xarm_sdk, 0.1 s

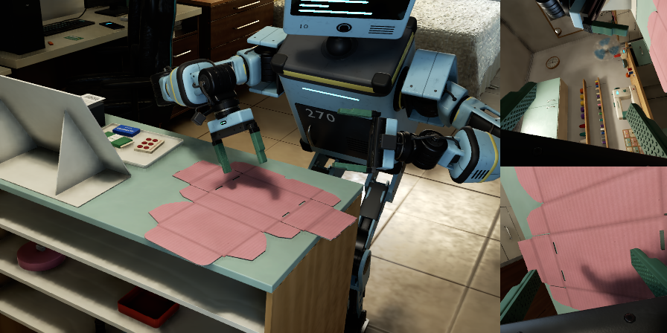R 561 -54 94, 16 48 -86, -9 -86 -50, 110. L 511 165 197, 58 -80 15, 48 19 -86, 110. Base. Camera 1686 597 726, -78 -44 -44, -50 86 3
right.set_servo_cartesian([560.8, -54.5, 94.3, -149.9, -5.4, -9.3])
right.set_gripper_position(850)
left.set_servo_cartesian([511.3, 165.4, 196.5, -80.2, 29.3, -139.0])
left.set_gripper_position(850)
base.move(0.0, 0.0, 0.0)

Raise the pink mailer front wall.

right.set_servo_cartesian([560.8, -54.6, 94.4, -149.9, -5.4, -9.3])
left.set_servo_cartesian([543.3, 151.9, 199.4, -84.9, 14.0, -135.7])
base.move(0.1, 0.1, 0.0)
